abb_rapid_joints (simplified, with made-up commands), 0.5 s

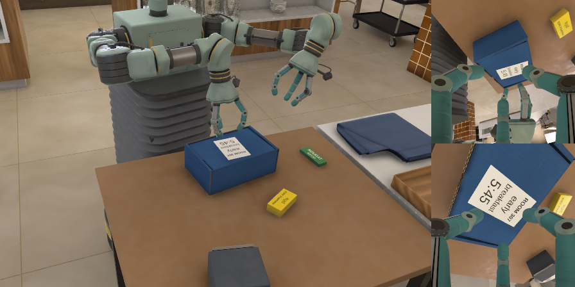R joints 104 18 -89 101 124 -107 119, 507 -12 160, 23 5 -97, 97 -3 23, 61, tips 0 -38 147, 33 19 147, -33 19 146. L joints 87 43 -57 87 -115 123 11, 526 197 225, 0 -50 -87, 100 6 -4, 59, tips 0 38 147, 32 -18 147, -33 -19 146. Torso joints 264. Base. Camera 1369 -632 815, -69 47 -56, 54 84 4
T_ROB_R: MoveAbsJ [103.5,17.6,-89.2,100.7,124.4,-106.5,118.9], v10, fine, tool0;
T_ROB_R: g_MoveTo 60.8;
T_ROB_R: Set_thumb [0.0,-38.3,147.0];
T_ROB_R: Set_index [33.3,19.0,146.9];
T_ROB_R: Set_middle [-33.5,19.3,146.4];
T_ROB_L: MoveAbsJ [87.2,43.5,-56.8,87.1,-114.8,123.2,10.9], v10, fine, tool0;
T_ROB_L: g_MoveTo 59.4;
T_ROB_L: Set_thumb [0.0,37.5,146.7];
T_ROB_L: Set_index [32.4,-18.5,147.0];
T_ROB_L: Set_middle [-33.2,-19.1,146.5];
Set_torso [264.3];
Set_base [0.0,0.0,0.0];

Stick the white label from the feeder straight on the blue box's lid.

T_ROB_R: MoveAbsJ [102.3,42.5,-77.9,119.9,125.1,-100.5,112.4], v300, fine, tool0;
T_ROB_R: g_MoveTo 60.1;
T_ROB_R: Set_thumb [0.0,-38.0,147.1];
T_ROB_R: Set_index [33.7,19.4,146.3];
T_ROB_R: Set_middle [-33.3,19.8,146.3];
T_ROB_L: MoveAbsJ [87.1,43.5,-56.9,87.0,-114.8,123.2,10.8], v10, fine, tool0;
T_ROB_L: g_MoveTo 59.2;
T_ROB_L: Set_thumb [0.0,37.6,146.7];
T_ROB_L: Set_index [32.4,-18.7,147.0];
T_ROB_L: Set_middle [-33.2,-19.3,146.4];
Set_base [0.1,0.0,0.0];
